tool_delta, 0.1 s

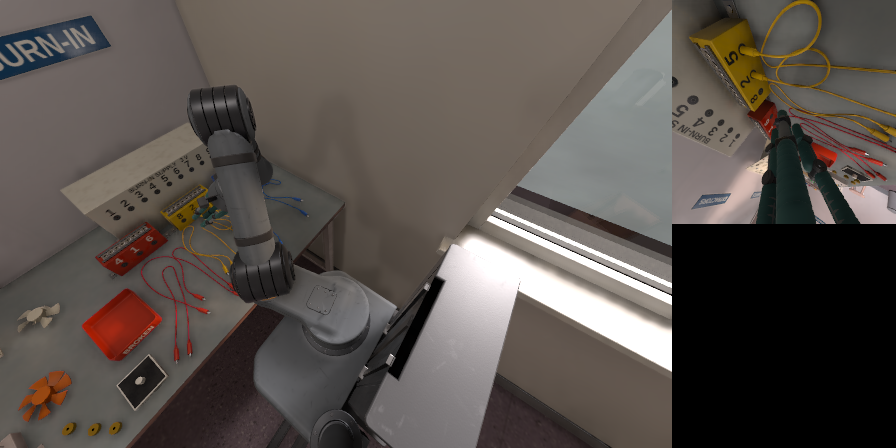R -439 623 462, -75 65 -7, 65 76 8, 24. Base. Camera 725, 0 82 58, 100 0 0

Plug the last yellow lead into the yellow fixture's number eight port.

R478506487497472477500 B500500500
